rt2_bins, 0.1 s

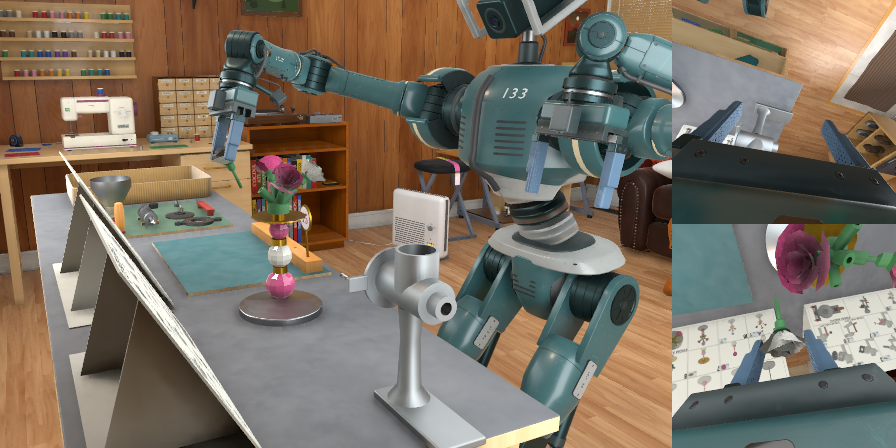R 574 -232 294, 31 14 -94, -5 99 14, 54. L 289 330 289, 20 0 -98, 0 100 0, 110. Base. Camera 1013 921 467, -50 -83 -25, -86 51 0

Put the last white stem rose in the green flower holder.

0 135 139 131 134 143 133 152 128 128 128 128 128 128 0 128 128 128
